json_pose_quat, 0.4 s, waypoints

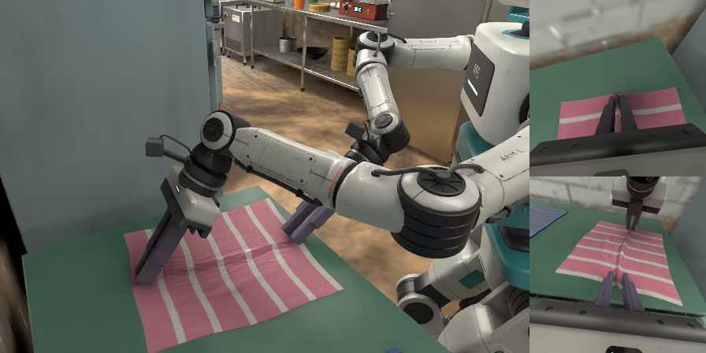R 449 280 898, 58 58 -58, 71 -71 0, 20. L 659 443 898, 45 35 -82, 61 -79 0, 11. Camera 353 887 1353, 21 -85 -48, -97 -24 0
{"right": {"position": [0.449, 0.280, 0.898], "rotation": [0.177, -0.820, -0.340, -0.425], "gripper": 0.020}, "left": {"position": [0.659, 0.443, 0.898], "rotation": [0.097, -0.903, -0.310, -0.281], "gripper": 0.011}}

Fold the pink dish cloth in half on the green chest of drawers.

{"right": {"position": [0.450, 0.279, 0.894], "rotation": [0.174, -0.822, -0.343, -0.420], "gripper": 0.006}, "left": {"position": [0.660, 0.443, 0.895], "rotation": [0.095, -0.906, -0.310, -0.273], "gripper": 0.002}}
